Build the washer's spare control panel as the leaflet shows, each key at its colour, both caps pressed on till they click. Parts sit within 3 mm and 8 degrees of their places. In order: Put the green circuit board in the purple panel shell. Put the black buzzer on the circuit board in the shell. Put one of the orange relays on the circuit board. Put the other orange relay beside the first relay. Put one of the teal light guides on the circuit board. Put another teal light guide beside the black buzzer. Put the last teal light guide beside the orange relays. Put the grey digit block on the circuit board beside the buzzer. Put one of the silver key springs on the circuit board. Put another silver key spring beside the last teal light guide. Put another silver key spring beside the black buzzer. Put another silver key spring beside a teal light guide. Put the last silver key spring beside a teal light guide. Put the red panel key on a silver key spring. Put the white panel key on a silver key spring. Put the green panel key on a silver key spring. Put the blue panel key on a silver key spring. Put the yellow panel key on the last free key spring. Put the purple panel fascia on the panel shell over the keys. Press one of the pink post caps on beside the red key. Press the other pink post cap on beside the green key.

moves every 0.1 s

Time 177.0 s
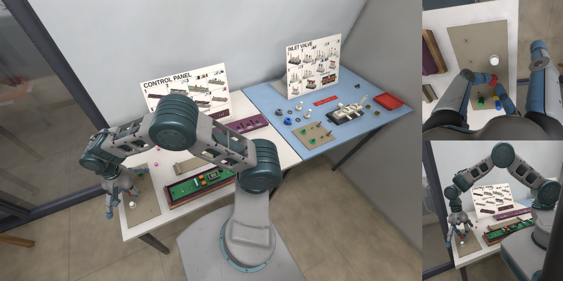C553 R423675321500600500411500545013t500484657i603500653m500517657r396500653e485572317 E477552

R542478507i496500502r504500502
R549488509i496500502r504500502
R552495509
R553496509i497500501r504500502
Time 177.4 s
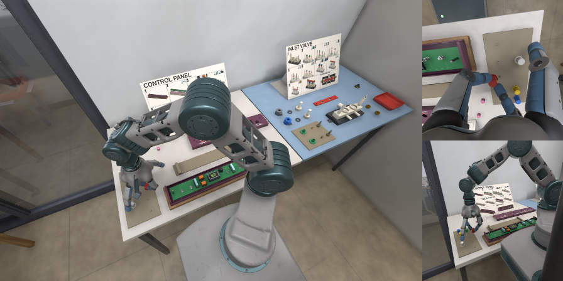C553 R439668324499600500411499545013t500484657i600500655m500517657r399500654e502563317 E477552

R553496509e542486497
R552496509e541488496
R547498507e536490495
R539500504
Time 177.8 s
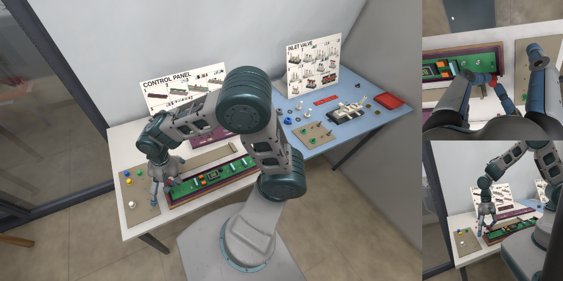C553 R464666328499600500411499545013t500484657i597500656m500517657r402500656e519556315 E477552

R527504498
R515507494
R506507494
R502504496
